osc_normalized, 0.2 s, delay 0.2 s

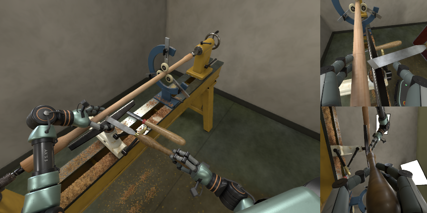R 361 -150 1116, 75 65 14, -9 -11 99, 12, tips 0 -15 143, 12 12 144, -12 15 146. L 614 87 1135, 30 -72 -62, -94 -35 -5, 90, tips 0 54 145, 12 -53 147, -12 -53 147. Base. Head -17 46. Camera 130 -24 1659, 66 -21 -72, -29 -96 0

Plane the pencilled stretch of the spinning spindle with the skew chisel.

[0.021, -0.032, 0.000, 0.000, 0.000, 0.000, 0.99, 0.000, 0.000, 0.000, 0.000, 0.000, 0.000, 0.000, 0.000, 0.000, 0.023, -0.030, 0.000, 0.000, 0.000, 0.000, -0.19, 0.000, 0.000, 0.000, 0.000, 0.000, 0.000, 0.000, 0.000, 0.000, 0.000, 0.000, 0.000, 0.000, 0.000]
